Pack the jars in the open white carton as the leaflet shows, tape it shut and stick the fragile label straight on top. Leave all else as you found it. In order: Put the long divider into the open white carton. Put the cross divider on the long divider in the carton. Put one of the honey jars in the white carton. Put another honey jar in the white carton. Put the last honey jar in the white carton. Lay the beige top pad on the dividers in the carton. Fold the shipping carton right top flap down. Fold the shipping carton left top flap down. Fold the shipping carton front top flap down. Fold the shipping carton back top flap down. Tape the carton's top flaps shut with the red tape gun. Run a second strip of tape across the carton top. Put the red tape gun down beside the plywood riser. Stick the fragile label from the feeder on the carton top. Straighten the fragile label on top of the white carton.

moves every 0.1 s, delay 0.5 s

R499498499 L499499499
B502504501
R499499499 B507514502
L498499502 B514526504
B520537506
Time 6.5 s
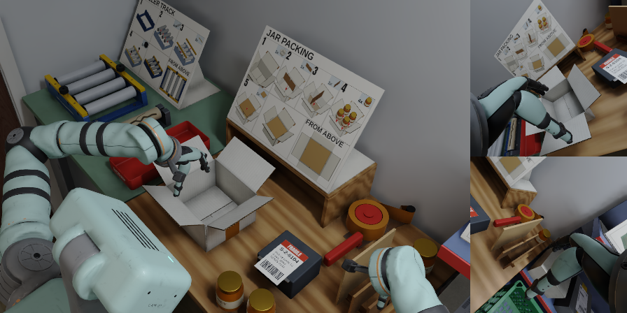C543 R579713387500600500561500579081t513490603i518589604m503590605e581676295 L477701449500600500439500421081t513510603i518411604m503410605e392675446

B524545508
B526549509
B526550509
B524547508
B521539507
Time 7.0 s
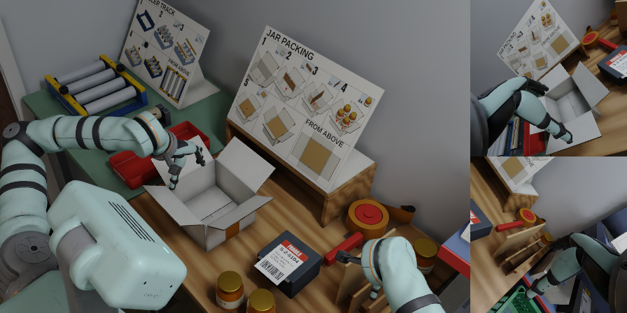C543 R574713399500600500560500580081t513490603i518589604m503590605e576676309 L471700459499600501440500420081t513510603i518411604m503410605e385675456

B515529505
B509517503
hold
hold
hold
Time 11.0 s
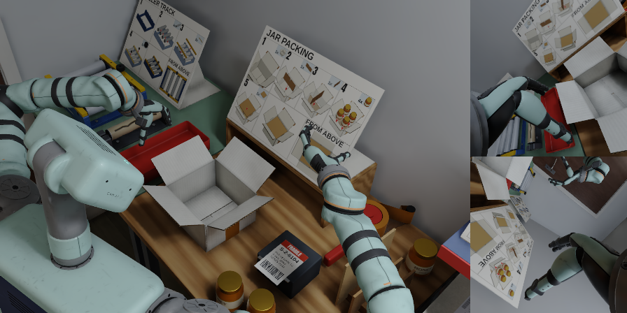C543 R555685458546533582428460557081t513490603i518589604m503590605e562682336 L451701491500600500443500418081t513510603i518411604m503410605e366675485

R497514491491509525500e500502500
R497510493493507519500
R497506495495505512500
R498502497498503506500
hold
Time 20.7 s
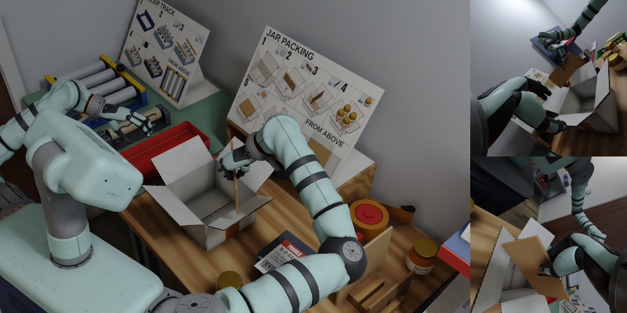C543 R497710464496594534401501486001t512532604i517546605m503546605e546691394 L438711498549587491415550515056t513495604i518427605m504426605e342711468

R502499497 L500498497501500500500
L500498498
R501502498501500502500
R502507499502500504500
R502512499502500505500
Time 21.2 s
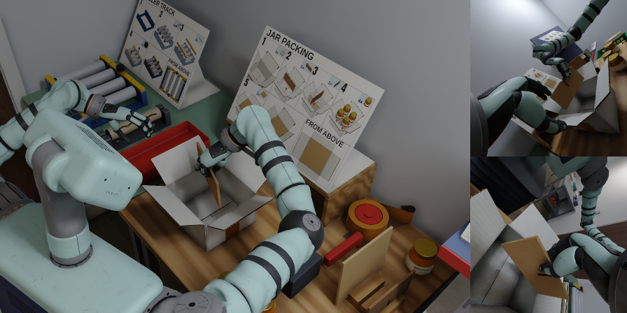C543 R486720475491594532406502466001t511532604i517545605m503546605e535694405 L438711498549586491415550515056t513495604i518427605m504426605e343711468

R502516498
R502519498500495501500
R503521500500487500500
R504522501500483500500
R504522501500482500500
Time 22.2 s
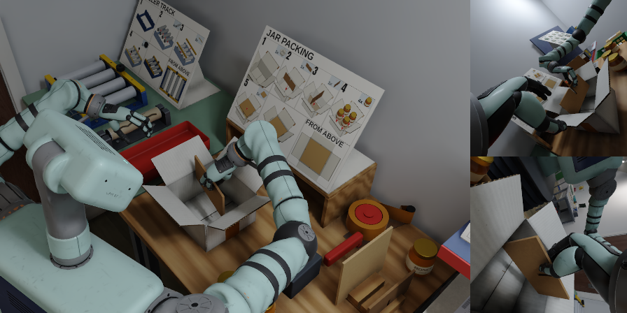C543 R488735475478593530415497448001t511532604i517545605m503546605e529703407 L438711498549587491415550515056t513495604i518427605m504426605e342711468

R500511498
R500506498
hold
Rt501513495i500492497
hold
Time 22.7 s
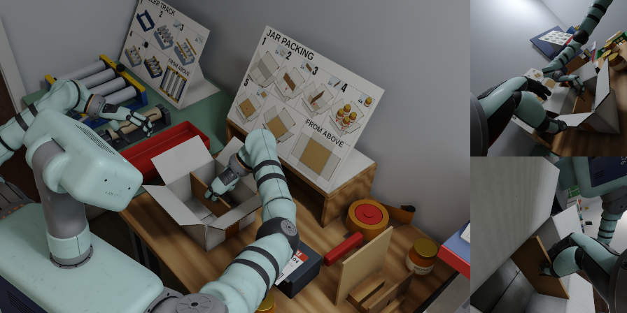C543 R489748476475593527423498436001t511532604i517545605m503546605e523707409 L438711498549587491415550515056t513495604i518427605m504426605e342711468

hold
hold
hold
R501498498
hold
R501499498
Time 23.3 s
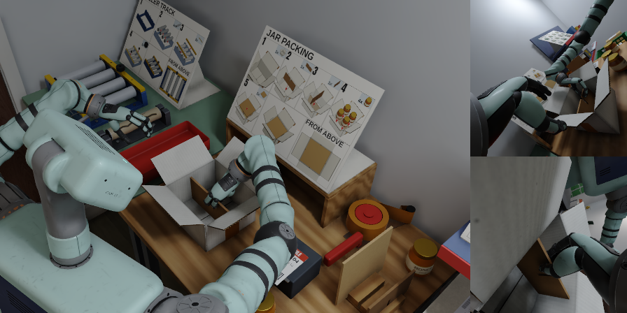C543 R489750476475593527423498436001t512532604i518546605m503546605e523708409 L438711498549587491415550515056t513495604i518427605m504426605e342711468

hold
hold
R500498498t501510497i500494498m501496498
Rt500503499i500498499m500499499
Rt500499500i500501500m500501500
Rt500499500
Rt500498500i500502500m500502500
Rt500498500i500502500m500503500
Rt500494500i500506500m500506500
Rt501495500i500506500m500506500
Rt501496500i500505500
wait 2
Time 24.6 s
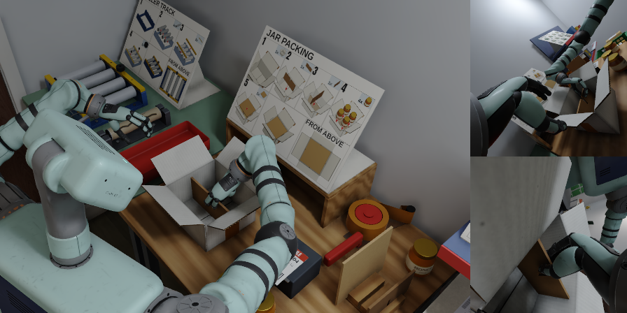C543 R489750476475593527423498436006t512530604i518548605m503548605e523708409 L438711498549587491415550515056t513495604i518427605m504426605e342711468

hold
hold
hold
R501483497500501501500t500501500i500499500m501499500
R503468496500502501500
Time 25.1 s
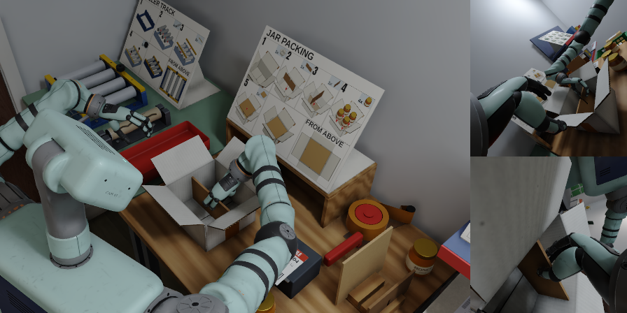C543 R489750476475593527423498436017t512525604i518554605m503555605e523708409 L438711498549587491415550515056t513495604i518427605m504426605e342711468

R509470491500508501500e522489489
R516477486500514501500
R520481483500517501500
R521483483499518500500
R520483483499518501500
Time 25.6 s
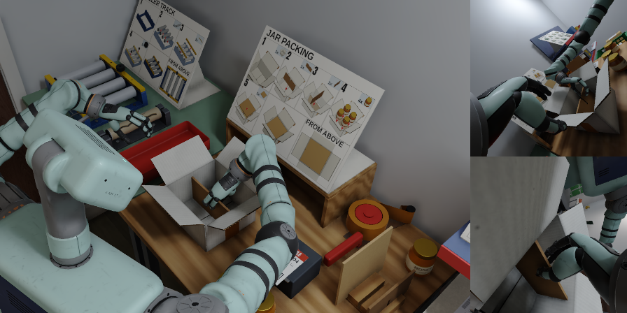C543 R490746475475593528422497437017t512525604i518554605m503554605e526706408 L438711498549587491415550515056t513495604i518427605m504426605e342711468

R520483483500518501500
R520483483499518501500
R520482483499518501500
R521483483499518500500
R521483483500518500500
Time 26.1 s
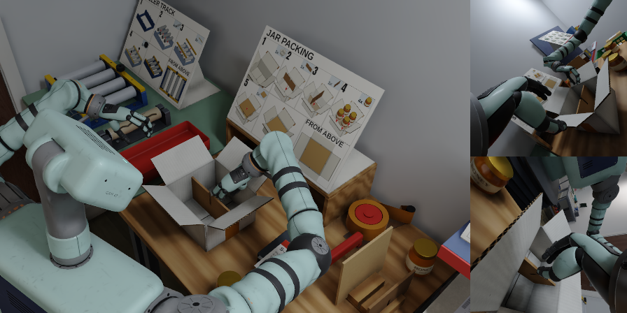C543 R499734468484593533408497462016t512525604i518553605m504554605e543705394 L438711498549587491415550515056t513495604i518427605m504426605e342711468

R522485482500517501500
R525486480499516501500
R529489477499515500500
R532492475500514500500
R536495472499514500500
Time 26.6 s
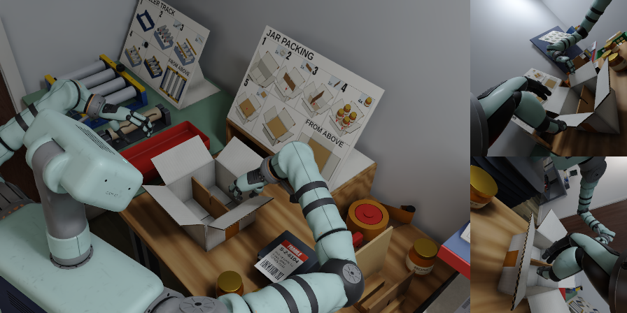C543 R511725460496593537400497497016t512525604i518553605m504554605e554701377 L438711498549587491415550515056t513495604i518427605m504426605e342711468

R539497470499513500500
R541498469500512500500
R542498468500512500500
R542499468499512500500
R542499469499512500500
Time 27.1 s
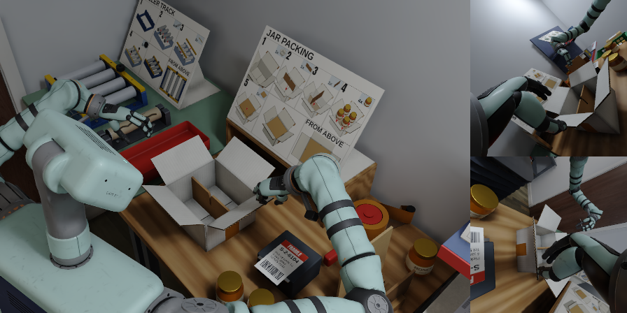C543 R527720448507593536404496527016t512525604i518553605m504554605e561697357 L438711498549587491415550515056t513495604i518427605m504426605e342711468

R542499469499512500500
R541500469499512500500
R540502469499511500500
R539505470499511500500e493487476
R536514472499511500500e493491479
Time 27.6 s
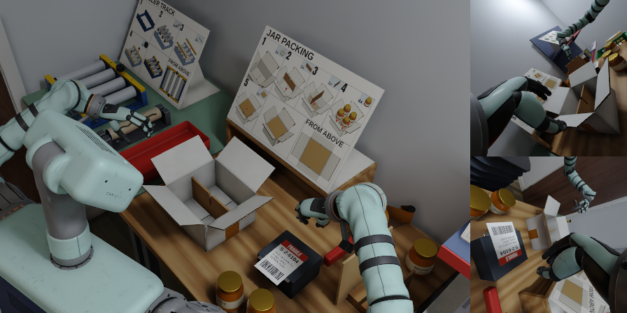C543 R551719430514593533413496549016t512525604i518553605m504554605e562692334 L438711498549587491415550515056t513495604i518427605m504426605e343711468

R533523475500511499500
R530531478500510499500
R526533480499509500500
R515521487
R504506495500502499500
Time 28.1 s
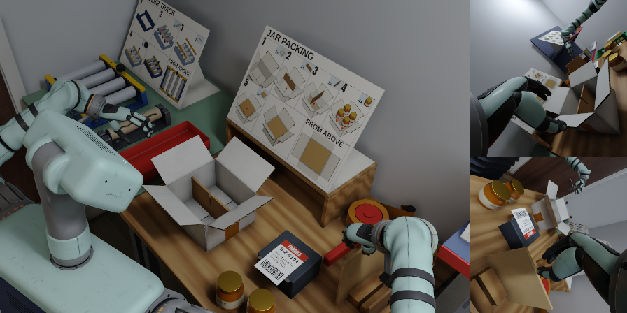C543 R574722414520594528426496567016t512525604i518553605m504554605e558685319 L438711498549587491415550515056t513495604i518427605m504426605e343711468

hold
hold
R498498500
hold
R498499500
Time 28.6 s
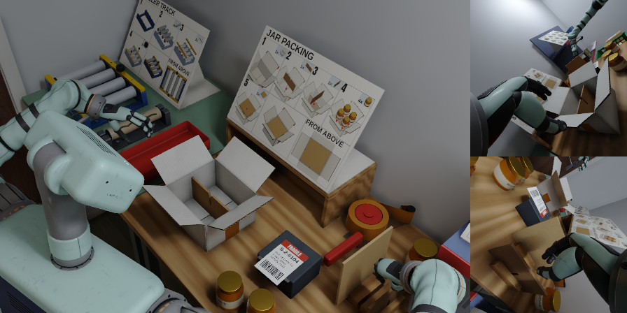C543 R587736404524594525436496577016t512525604i518553605m504554605e556688315 L438711498549587491415550515056t513495604i518427605m504426605e343711468

R498499501
hold
hold
hold
R499509499
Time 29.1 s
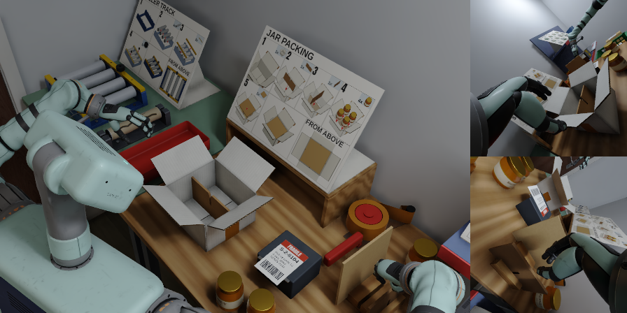C543 R587736404525594525437497577016t512525604i518553605m504554605e556688314 L438711498549587491415550515056t513495604i518427605m504426605e343711468

R499519499
R499520499
R499517499
R499515499
R499514499
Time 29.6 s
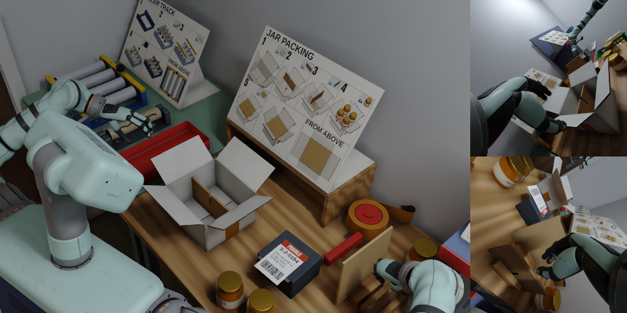C543 R586738405525594525437496577016t512525604i518553605m504554605e556690315 L438711498549587491415550515056t513495604i518427605m504426605e343711468

R499508499
hold
hold
hold
hold
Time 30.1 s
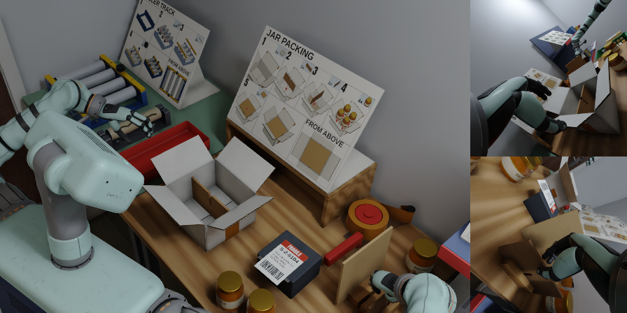C543 R586748405525594525437496577016t512525604i518553605m504554605e556696315 L438711498549587491415550515056t513495604i518427605m504426605e343711468

hold
R500498499
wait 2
Rt500502500i500497500m500497500
Rt500505500i500495500m500495500
Ri500494500m500495500
Rt500505500i500494500m500495500
Rt500504500i500494500m500495500
Rt500504500i500494500m500495500
Rt500499500i500499500m500494500
